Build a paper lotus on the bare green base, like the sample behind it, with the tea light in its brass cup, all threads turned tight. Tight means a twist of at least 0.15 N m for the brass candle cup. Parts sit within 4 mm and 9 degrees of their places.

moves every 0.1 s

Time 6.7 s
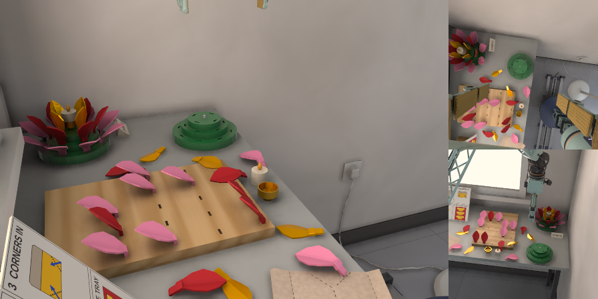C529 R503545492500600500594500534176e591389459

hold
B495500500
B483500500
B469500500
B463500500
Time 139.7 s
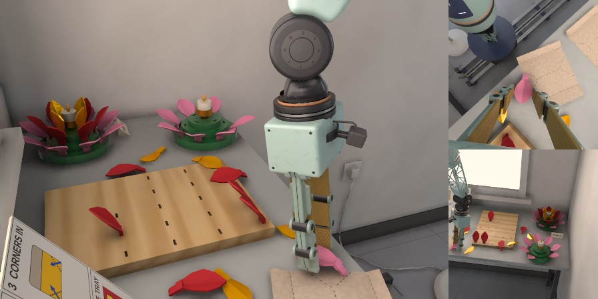C529 R542624381515599491449500414053e575432395

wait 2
R500498500
R500494500
R500487500
R500480500
R500480500
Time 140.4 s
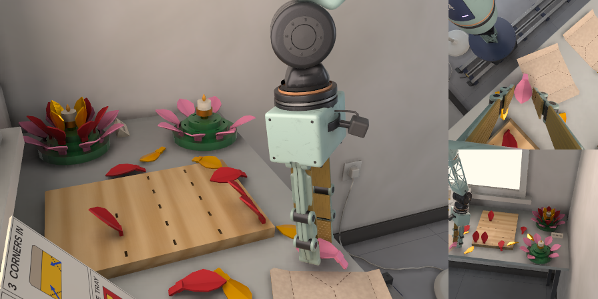C529 R542618381515599491449500414053e580428395

R500485500
R500491500
hold
hold
hold
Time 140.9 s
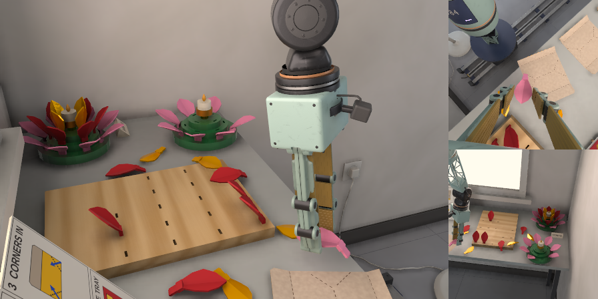C529 R542614381515599491449500414053e584425396

hold
R499494501500501499500
R499485504501502499500
R497474512502505499500
R496467520503509498500
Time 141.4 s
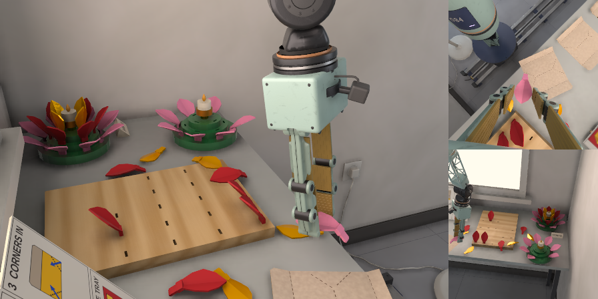C529 R541605385516598492444503417053e588422397

R493472530505513496500
R491481537507516495500
R490492541508516495500
R490497542508516496500
R489501543509516496500
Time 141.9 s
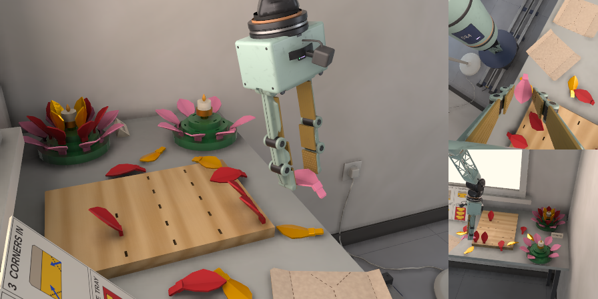C529 R536598406521598498423515439053e590420407

R490502543509516496500
R490501542510516497500
R490501542510516497500
R490501542510516497500
R490501543510515497500
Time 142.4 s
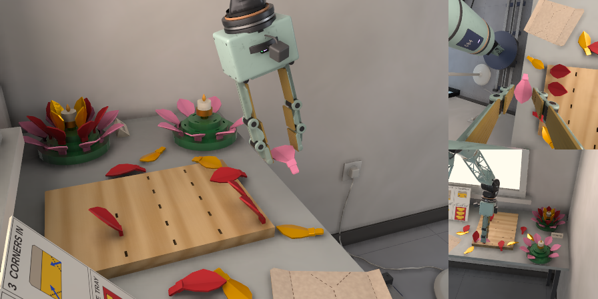C529 R530598429528596504409528468053e583426416

R490501542511515498500
R489502543511515499500
R490501543511515499500
R490501542511515499500
R490501542512515499500
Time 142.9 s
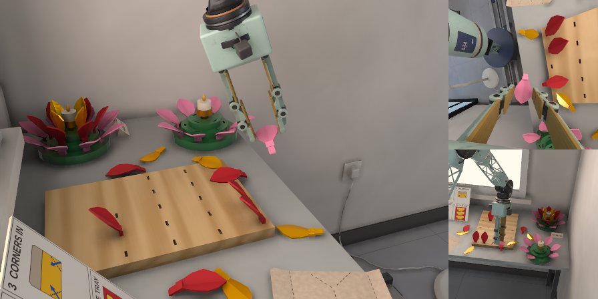C529 R524598452533594511406533502053e576432426

R490501543512515499500
R490501542512515499500
R489501542512515499500
R490501542512514500500
R490502543512514500500
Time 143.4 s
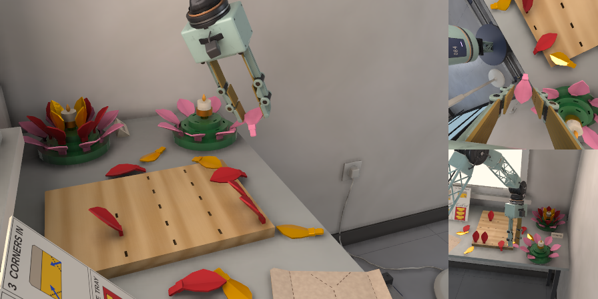C529 R519598475539590518412531535053e569439436

R490502543512514500500
R490501542513514501500
R490501542513514501500
R490501542513513501500
R490502542513513501500
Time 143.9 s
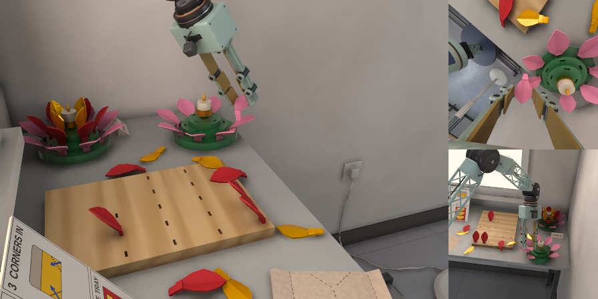C529 R513598498544586525426520564053e562449446

R490501543513513502500
R489502543514513502500
R490503541513512501500
R492515531511509501500
R495527520508506501500
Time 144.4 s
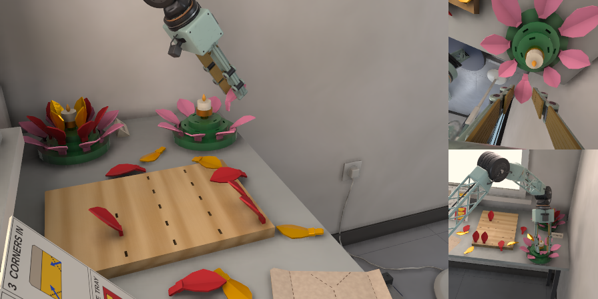C529 R508600517548582530441505581053e555461456

R498527509505502501500
R500519503503500501500
R500509500
hold
hold
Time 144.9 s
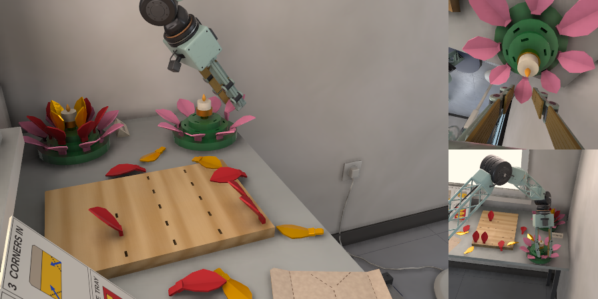C529 R507608519549581533443501582053e552466458

hold
hold
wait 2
R500503500500499500500
R500505499
R500506499
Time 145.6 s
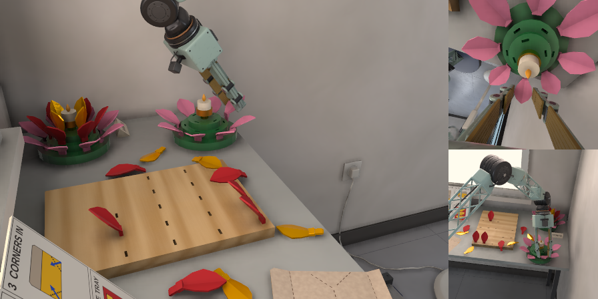C529 R507610519548581533442501582053e552466457

R500506500
R500507500
R500507500
R500507500
R500506500
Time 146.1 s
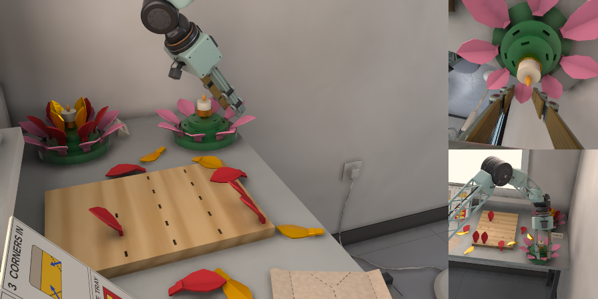C529 R507613519548581533443501582053e550468458

hold
R500501500
hold
hold
hold
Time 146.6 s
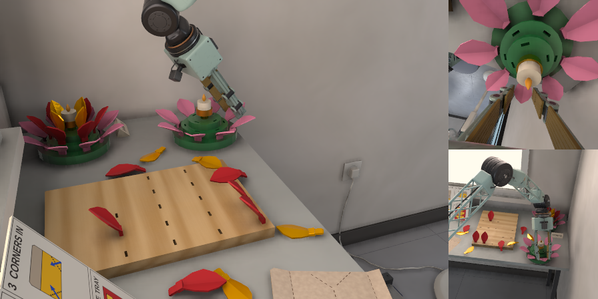C529 R507614519548581533442501582053e550469458

R499500500500500500507
hold
R500500500
hold
hold
hold
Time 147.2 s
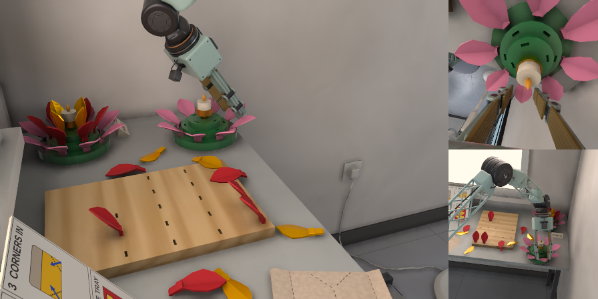C529 R507614519548581533442501582060e550469458

R497494498
R492487495
R488474491
R486464487500500500497
R488455483500500502500
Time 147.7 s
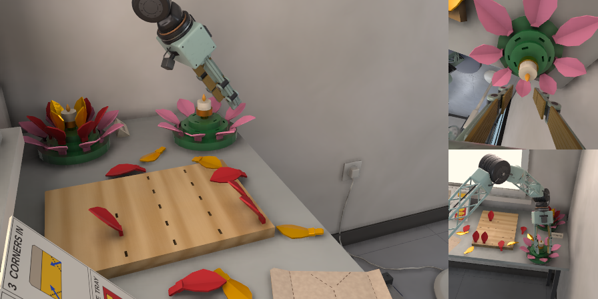C529 R503604515548581533442500582060e551465454

R490455479499501503500
R487466468498502504500
R481483457497503505500
R479495450497503505500
R479499449497503506500
